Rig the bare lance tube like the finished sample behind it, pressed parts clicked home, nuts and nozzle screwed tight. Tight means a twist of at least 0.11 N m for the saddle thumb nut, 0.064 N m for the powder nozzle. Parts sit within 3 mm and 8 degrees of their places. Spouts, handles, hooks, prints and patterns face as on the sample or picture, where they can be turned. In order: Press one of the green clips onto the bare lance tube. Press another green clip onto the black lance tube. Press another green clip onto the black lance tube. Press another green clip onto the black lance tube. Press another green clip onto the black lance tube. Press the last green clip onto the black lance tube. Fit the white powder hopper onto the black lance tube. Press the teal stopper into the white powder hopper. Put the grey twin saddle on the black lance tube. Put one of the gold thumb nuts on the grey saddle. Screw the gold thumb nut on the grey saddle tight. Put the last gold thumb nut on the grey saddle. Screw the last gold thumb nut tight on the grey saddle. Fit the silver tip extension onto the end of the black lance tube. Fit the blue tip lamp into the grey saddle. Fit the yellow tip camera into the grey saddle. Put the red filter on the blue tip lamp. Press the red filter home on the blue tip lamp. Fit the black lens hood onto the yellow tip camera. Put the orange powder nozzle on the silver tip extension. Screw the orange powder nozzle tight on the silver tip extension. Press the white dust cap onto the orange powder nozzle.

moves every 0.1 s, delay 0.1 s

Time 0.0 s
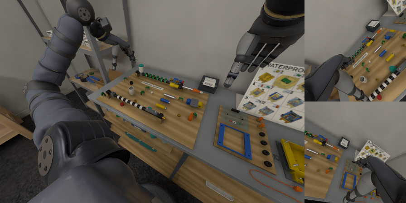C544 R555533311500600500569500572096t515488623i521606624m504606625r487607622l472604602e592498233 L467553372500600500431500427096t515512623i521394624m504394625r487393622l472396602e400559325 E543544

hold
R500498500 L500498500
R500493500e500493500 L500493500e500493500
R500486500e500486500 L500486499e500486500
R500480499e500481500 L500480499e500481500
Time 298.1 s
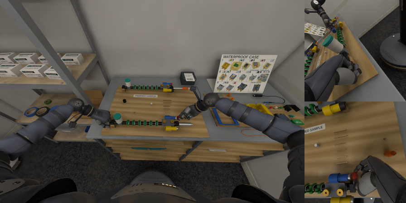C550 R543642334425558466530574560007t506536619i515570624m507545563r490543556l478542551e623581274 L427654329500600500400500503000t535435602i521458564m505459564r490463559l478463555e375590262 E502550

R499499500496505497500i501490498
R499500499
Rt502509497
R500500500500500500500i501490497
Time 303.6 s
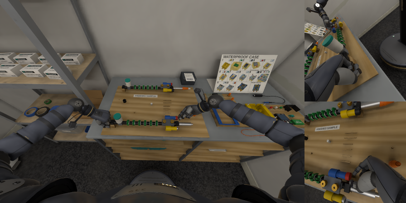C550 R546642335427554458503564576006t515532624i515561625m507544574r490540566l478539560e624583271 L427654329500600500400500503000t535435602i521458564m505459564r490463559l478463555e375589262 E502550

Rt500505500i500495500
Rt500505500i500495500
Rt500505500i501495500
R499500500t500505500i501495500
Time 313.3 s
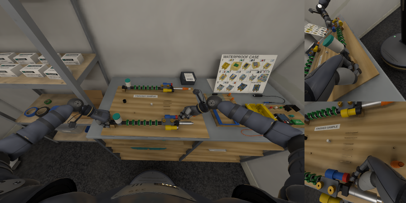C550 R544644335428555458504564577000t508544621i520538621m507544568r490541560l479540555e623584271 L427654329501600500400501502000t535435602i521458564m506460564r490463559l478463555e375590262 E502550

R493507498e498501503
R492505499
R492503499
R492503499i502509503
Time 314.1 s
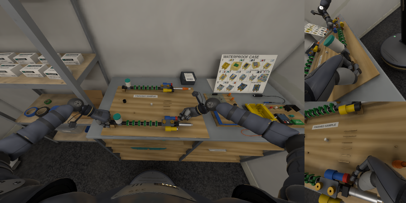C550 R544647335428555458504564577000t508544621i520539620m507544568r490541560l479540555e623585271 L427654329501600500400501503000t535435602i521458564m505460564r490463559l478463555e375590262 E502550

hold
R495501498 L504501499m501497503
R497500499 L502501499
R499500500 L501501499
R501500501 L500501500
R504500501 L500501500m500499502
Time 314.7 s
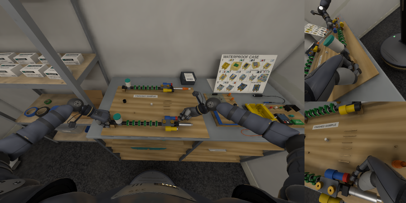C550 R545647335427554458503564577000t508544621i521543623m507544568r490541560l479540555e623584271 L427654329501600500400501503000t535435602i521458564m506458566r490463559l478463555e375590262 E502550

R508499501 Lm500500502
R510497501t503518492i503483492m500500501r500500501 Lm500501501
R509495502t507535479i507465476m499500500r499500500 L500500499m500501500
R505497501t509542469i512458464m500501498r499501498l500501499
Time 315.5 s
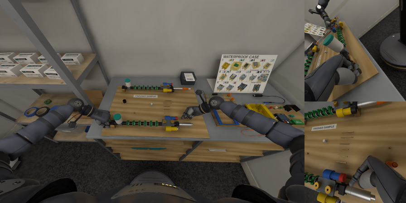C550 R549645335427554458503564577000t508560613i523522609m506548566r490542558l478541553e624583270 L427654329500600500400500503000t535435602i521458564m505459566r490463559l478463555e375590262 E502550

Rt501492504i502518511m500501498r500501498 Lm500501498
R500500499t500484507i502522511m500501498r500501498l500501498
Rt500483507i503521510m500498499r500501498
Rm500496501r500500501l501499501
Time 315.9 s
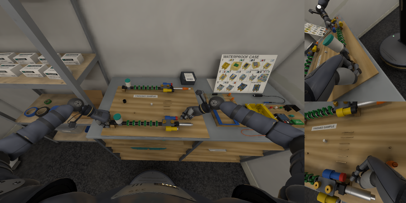C550 R549645335427554458503564577000t509551618i522543622m506550564r490543556l478542551e624583270 L426654329500600500400500503000t535435602i521458564m505460564r490463559l478463555e375589262 E502550

Rt500480503i499509503m500494510r500497511l501497509
Rt501485503i498504502
Rt502489502i497502501
Rt502495501i497499500
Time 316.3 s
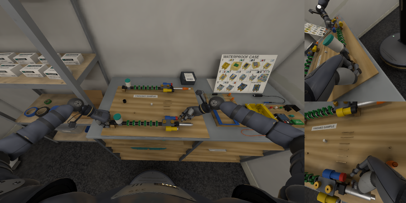C550 R549645335427554458503564577004t510530623i522554627m506543574r490540566l479539559e624583270 L426654329500600500400500503000t535435602i521458564m505460564r490463559l478463555e375589262 E502550

R501499500t502493501i496513500
R502496502t502489501i497521500
R502492503t502491501
R501490504i498511499
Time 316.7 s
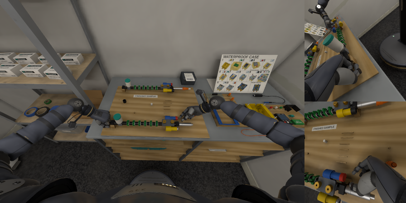C550 R549644336427554458503564577018t513523624i518567627m506544574r490540566l479539559e624583270 L426654329500600500400500503000t535435602i521458564m505460564r490463559l478463555e375589262 E502550

R501488504t501499500i498503499
R500486505
R500486505
R500487504t501501501i499499500
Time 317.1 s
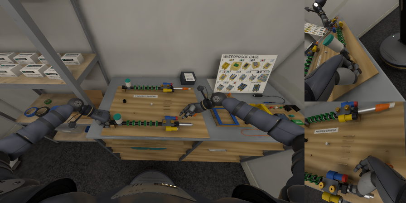C550 R550639338427554458503564577024t514520624i516574626m506544574r490540566l479539559e625581271 L426654329500600500400500503000t535435602i521458564m505460564r490463559l478463555e375589262 E502550

R500487503
R500489502t501500500
R500493502
R500497501
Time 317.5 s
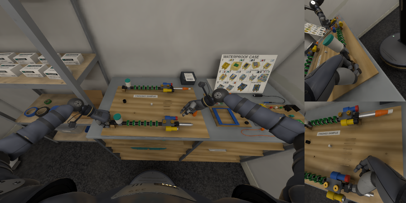C550 R550634339427554458503564577023t515521624i515573626m506544574r490540566l479539559e625580271 L426654329500600500400500503000t535435602i521458564m505460564r490463559l478463555e375589262 E502550

hold
hold
R499502498
R497505497
R493510494
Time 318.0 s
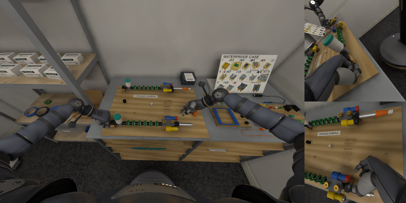C550 R549634339427554458503564577023t515520624i515573626m506544574r490540566l479539559e625580271 L426654329500600500400500503000t535435602i521458564m505460564r490463559l478463555e375589262 E502550

R490514492
R490515491
R490513493
R489509495
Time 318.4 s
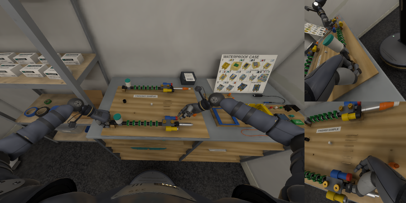C550 R545640335427554457503564576023t515520624i515573626m506544574r490540566l479539559e624582271 L426654329500600500400500503000t535435602i521458564m505460564r490463559l478463555e375589262 E502550

R490505498
R492502499
R495501500
R498500500
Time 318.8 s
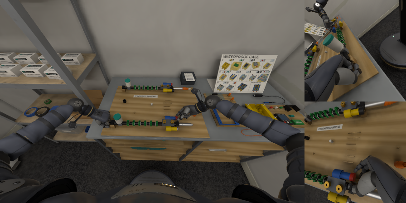C550 R541642335427554458503564576023t515520624i515573626m506544574r490540566l479539559e623584272 L426654329500600500400500503000t535435602i521458564m505460564r490463559l478463555e375589262 E502550

hold
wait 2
Rt500504500i500494499
Rt500511500i500488499
Rt500511500i500489500
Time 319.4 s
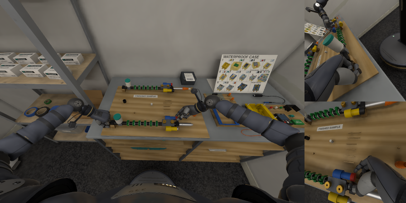C550 R541642335427554458503564577020t515522624i515570625m506544574r490540566l479539559e623584272 L426654329500600500400500503000t535435602i521458564m505460564r490463559l478463555e375589262 E502550

Rt500509500i500496500
Rt500499500
Rt501502499i501496498m500500498r500500498l500500499
Rm500500497r500500497l500500498
Rt500504499i500494499
R501500500m500500497r500500497l501500498
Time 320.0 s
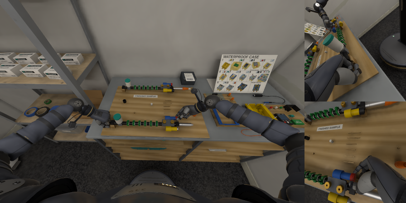C550 R541642335427554458503564576012t515528624i516565625m506544572r490540564l478539558e623584272 L426654329500600500400500503000t535435602i521458564m505460564r490463559l478463555e375590262 E502550

R503500500
Rt500504499
R503500499m500500499r500501499
hold
R503500500
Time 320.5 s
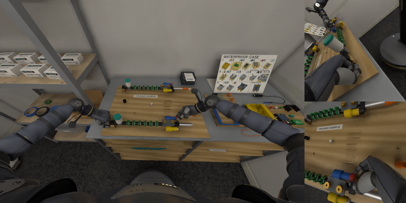C550 R542642334427554458503564577012t516528624i515565626m506544569r490541562l479539556e623584272 L427654329500600500400500503000t535435602i521458564m505460564r490463559l478463555e375589262 E502550

R503500500
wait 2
R503500500t499502500i500497500 L499498500
R504499500t501500500i500499500 L496497500
R506497502t500498500i500501500 L493492501500498500500
R508495504t500497500i500503500 L491487502500495500500e493488497
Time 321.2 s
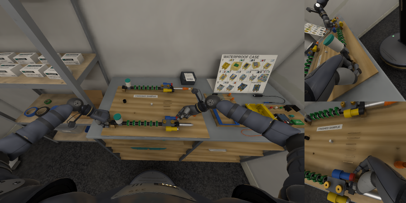C550 R542642335427554457503564576013t516527624i515565626m506544569r490541562l479539556e623584271 L426653329500600500400500503000t535435602i521458564m505460564r490463559l478463555e374589262 E502550

R511491506t500496500i500504500 L493477505500489500500
R514488508t500494500i500508500m500500501r500500501l500500501e504491500 L495468507500482500500
R514485508t500496500i500506499m500500502r500500502l500500502e504490501 L497461509500477500500
R512482507m500499503r500499503e504491500 L498458511500474500500
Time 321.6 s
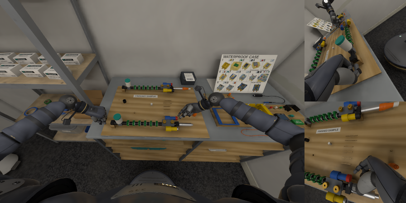C550 R548638338427554458503564577020t516522624i515571626m506544570r490541562l479539557e625580271 L422642331500600500402500482000t535435602i521458564m505460564r490463559l478463555e369580258 E502550

R507483504t499499500m500499503r500499503l500500502 L499457512500474500500
R503487502m500500502r500500502 L500457512500474500500
R501493500m500501502 L500458511500473499500
Rr500500501 L499458511500473499500
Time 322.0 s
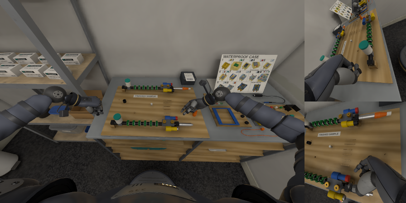C550 R550631339427554458503564577023t515521624i515574625m506543573r490540565l479539559e626578271 L422623337500600500416500446000t535435602i521458564m505460564r490463559l478463555e365570255 E502550

L499462511500474500500
Ri500499500 L499467510500476500500
L500477507500482500500
L500486505500488500500
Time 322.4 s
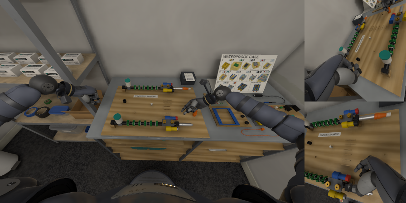C550 R551631339427554458503564577023t515521624i515574625m506544574r490540566l479539559e626578271 L422609341500600500438500421000t535435602i521458564m505460564r490463559l478463555e364566255 E502550

L500493502
hold
hold
hold
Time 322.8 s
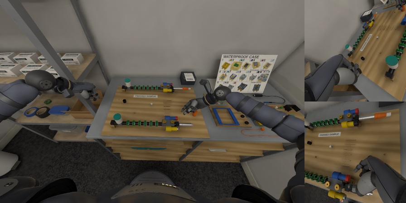C550 R551631339427554458503564577023t515521624i515573625m506544574r490540566l479539559e626578271 L422605342500600500447500415000t535435602i521458564m505460564r490463559l478463555e365566256 E502550

hold
B500500501
B500500510
B500500527
R498500500 L498500500500499500500 B500500545
B500500557
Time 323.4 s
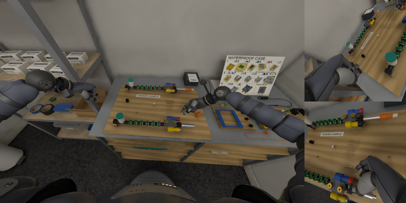C550 R550631339427554458503564577023t515521624i515573625m506544574r490540566l479539559e626578269 L421605342500600500447500415000t535435602i521458564m505460564r490463559l478463555e365566258 E502550

R497499500 B500500561
L499500499 B500500557
B500500547
R502500500 B500500532
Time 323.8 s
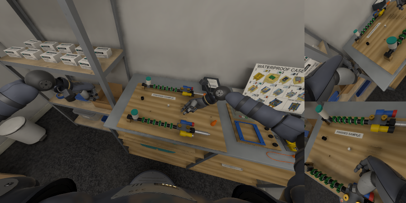C550 R550631339428554458503564576023t515521624i515573625m506544574r490540566l479539559e627578269 L421605342500600500447500415000t535435602i521458564m505460564r490463559l478463555e366565258 E502550

hold
R502500500 L502500501
hold
hold
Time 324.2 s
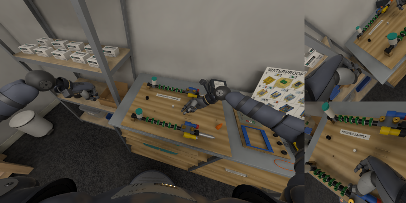C550 R550631339427554458503564576023t515521624i515573625m506544574r490540566l479539559e625578271 L421605342500600500447500415000t535435602i521458564m505460564r490463559l478463555e365566256 E502550

hold
hold
R494498504502498498500
R487497510505496496500
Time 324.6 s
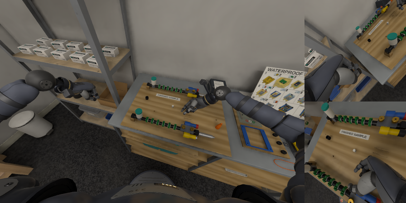C550 R550631339428555458503564577023t515521624i515573625m506544574r490540566l479539559e626578272 L421605342500600500447500415000t535435602i521458564m505460564r490463559l478463555e365566256 E502550

R477496518509494492500
R469496524511492490500
R462497528513491489500
R461500530513491488500
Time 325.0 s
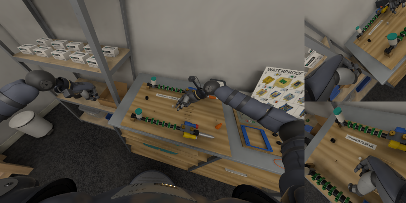C550 R538630350442570460501551586023t515521624i515573625m506544574r490540566l479539559e616579284 L421605342500600500447500415000t535435602i521458564m505460564r490463559l478463555e365566256 E502550

R461502530513491488500
R461503529513491488500
R461505528514491488500e461496531
R461506528514492488500
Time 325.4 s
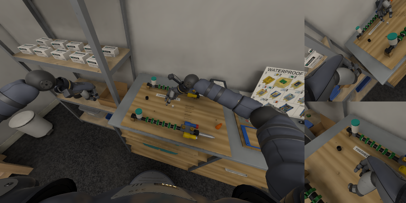C550 R521632363461586468496533594023t515521624i515573625m506544574r490540566l479539559e600579299 L421605342500600500447500415000t535435602i521458564m505460564r490463559l478463555e365566256 E502550

R461507529513492488500
R461508528513492488500
R461511528513492488500
R462512527514492489500
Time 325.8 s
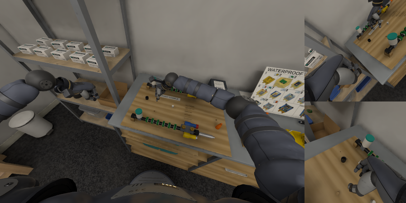C550 R505636376481596481489517598023t515521624i515573625m506544574r490540566l479539559e579578309 L421605342500600500447500415000t535435602i521458564m505460564r490463559l478463555e365566256 E502550

R464514525513492489500
R468516523512492489500e452499507
R476514517510494492500
R486510511507497495500
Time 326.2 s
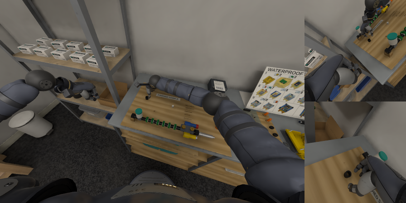C550 R492642386498600497479503598023t515521624i515573625m506544574r490540566l479539559e560578312 L421605342500600500447500415000t535435602i521458564m505460564r490463559l478463555e365566256 E502550

R495505505503499497500
hold
R501500500
hold
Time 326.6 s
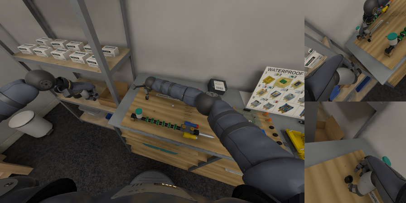C550 R491643388500600499478501597023t515521624i515573625m506544574r490540566l479539559e556578312 L421605342500600500447500415000t535435602i521458564m505460564r490463559l478463555e365566256 E502550

R500501500
R500503500
R500507500
R501511499
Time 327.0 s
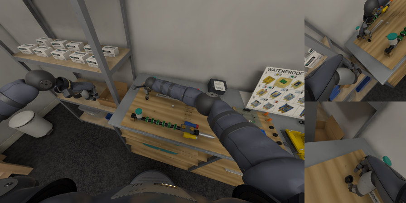C550 R491645388500600500478501598023t515521624i515573625m506544574r490540566l479539559e556579312 L421605342500600500447500415000t535435602i521458564m505460564r490463559l478463555e365566256 E502550

R501514499
R500513500
R500508500
R500504500
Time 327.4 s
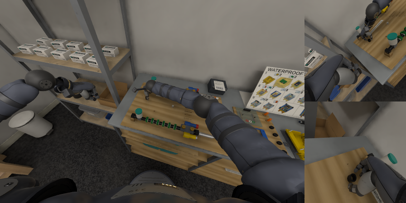C550 R491650388500600499478501597023t515521624i515573625m506544574r490540566l479539559e554582311 L421605342500600500447500415000t535435602i521458564m505460564r490463559l478463555e365566256 E502550

hold
hold
hold
R500500499t500509500i500492500
R500501499t500512500i500489500
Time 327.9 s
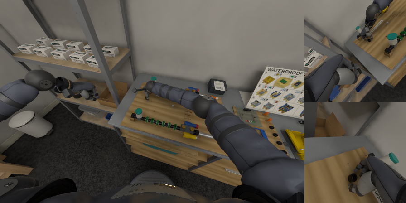C550 R491650388500600500478501597021t515522624i515572625m506544574r490540566l479539559e554582311 L421605342500600500447500415000t535435602i521458564m505460564r490463559l478463555e365566256 E502550

Rt500512500i500488500
Rt500504499i500496499
Rt501506498i501493498m500500498r500500498l500500499
Rt501510496i502490496m500500497r500500497l501500497
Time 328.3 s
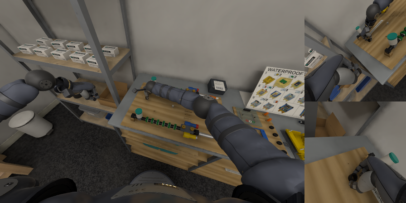C550 R491650388500600500478501598011t515528625i515565625m506544574r490540566l479539559e554582311 L421605342500600500447500415000t535435602i521458564m505460564r490463559l478463555e365566256 E502550

hold
R500499500t501512497i502489497m500500497r500500497
R500496500m500500497r500500497l500500498
R500491500m500500497l500500498
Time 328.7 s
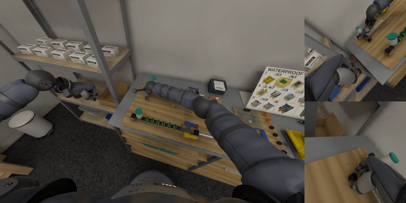C550 R491650388500600499478501597010t515529624i516565625m507544570r490540562l479540556e554582311 L421605342500600500447500415000t535435602i521458564m505460564r490463559l478463555e365566256 E502550

R500482500m500500497r500500497l500500498
R500473500m500500497r500500497l500501498
R501465500e510481506
R501462500m500500497r500501498l500501498e510479506
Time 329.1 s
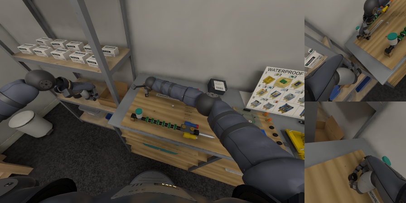C550 R491641388500600500478500598010t515530624i516565625m507544567r490540559l479540553e556579312 L421605342500600500447500415000t535435602i521458564m505460564r490463559l478463555e365566256 E502550

R500469500e507484504
R500480500e504490502
R500490500m500501498r499501499l500501499
hold
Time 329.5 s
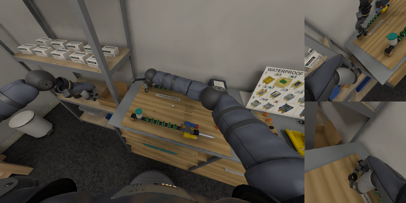C550 R491630388500600500478500598010t515530624i516565625m507544564r491541558l479541552e560572314 L421605342500600500447500415000t535435602i521458564m505460564r490463559l478463555e365566256 E502550

hold
Rr500501499 B500500499
B500500490
B500500473
R502500500 L502500501 B500500455
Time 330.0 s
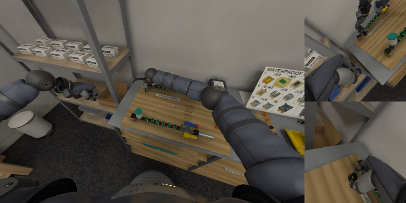C550 R491630388500600500478501597011t515530624i516565625m507545563r490542556l478542551e560572314 L421605342500600500447500415000t535435602i521458564m505460564r490463559l478463555e365566256 E502550

R504500501 B500500443
R504500501 B500500439
L502499500 B500500443
B500500454
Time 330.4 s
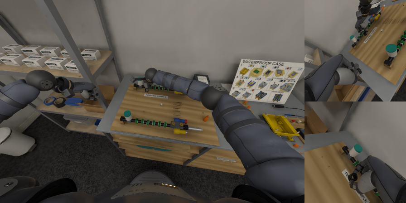C550 R491630388500600499478501598011t515530624i516565625m507545563r490542556l478542551e560572314 L422605342500600500447500415000t535435602i521458564m505460564r490463559l478463555e365566256 E502550

B500500470
L498500499 B500500488
R497500499 L497500499
hold
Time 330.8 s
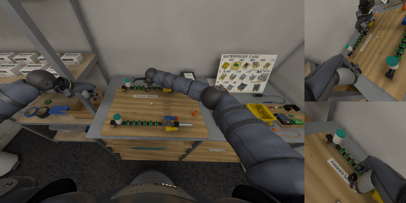C550 R491630388500600499478501597011t515530624i516565625m507545563r490542556l478542551e560572314 L422605342500600500447500415000t535435602i521458564m505460564r490463559l478463555e365566256 E502550

L499500499
hold
hold
hold
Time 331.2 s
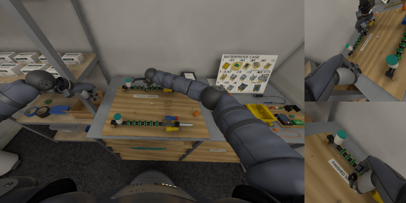C550 R491630388500600499478501598011t515530624i516565625m507545563r490542556l478542551e560572314 L421605342500600500447500415000t535435602i521458564m505460564r490463559l478463555e365566256 E502550

hold
R500499499 L500501499500501500500
R503498496497502502500 L500505498500504500500
R508497493494505504500 L501510496500509500500
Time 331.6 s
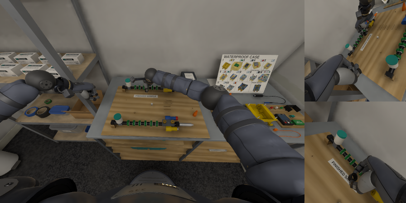C550 R491630388500600499478501597011t515530624i516565625m507545563r490542556l478542551e560572314 L421605342500600500447500415000t535435602i521458564m505460564r490463559l478463555e365566256 E502550

R515496486489509508500 L502521493500516500500
R521495480484513511500 L502531490500522500500
R525495476481515512500 L502539488500526500500
R526496474480516513500 L502542487500528500500
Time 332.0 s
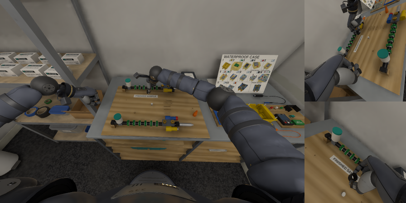C550 R496628381488598485490514598011t515530624i516565625m507545563r490542556l478542551e568573313 L422614339500600500429500429000t535435602i521458564m505460564r490463559l478463555e365567254 E502550

R527498472480517513500 L503544487500529500500
R527499471480517513500 L502546487500529500500
R528500470480517513500e537509484 L502546487500529500500
R528500469480517513500e537508482 L503545487500528500500
